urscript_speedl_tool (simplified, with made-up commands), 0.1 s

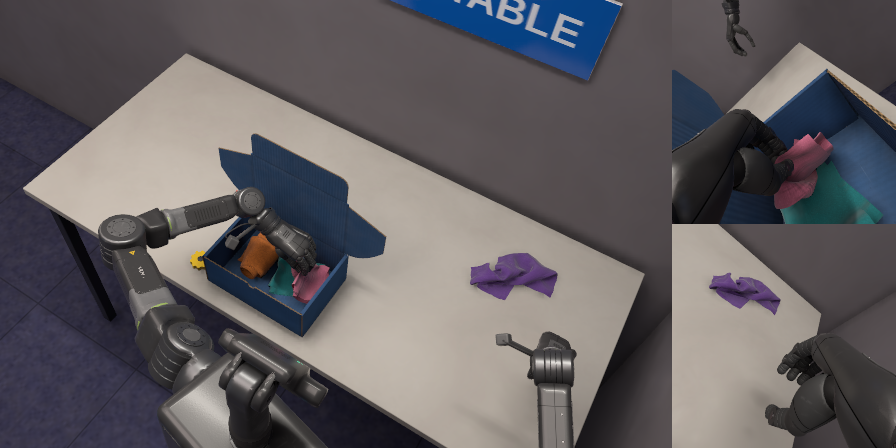R 490 1320 605, 0 100 0, 53 0 85, 40, tips 15 19 124, 21 74 125, 4 74 125, -12 75 122, -28 77 110. L -31 1404 886, 25 96 -8, -82 26 51, 0, tips 16 -46 121, 16 -60 125, 4 -54 124, -13 -51 122, -28 -54 109. Base. Camera 2297, 3 81 59, 100 -4 0

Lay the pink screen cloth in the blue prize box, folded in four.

right: speedl(in_tool([0.000, 0.000, 0.000, 0.00, 0.00, 0.00]), a=5)
right: rq_move(150)
right: set_thumb([0.000, 0.000, 0.000])
right: set_index([0.000, 0.000, 0.000])
right: set_middle([0.000, 0.000, 0.000])
right: set_ring([0.000, 0.000, 0.000])
right: set_little([0.000, 0.000, 0.000])
left: speedl(in_tool([-0.001, 0.052, 0.034, -0.16, 0.04, 0.00]), a=5)
left: rq_move(255)
left: set_thumb([0.000, 0.000, 0.000])
left: set_index([0.000, 0.000, 0.000])
left: set_middle([0.000, 0.000, 0.000])
left: set_ring([0.000, 0.000, 0.000])
left: set_little([0.000, 0.000, 0.000])
set_base([0.000, 0.000, 0.00])
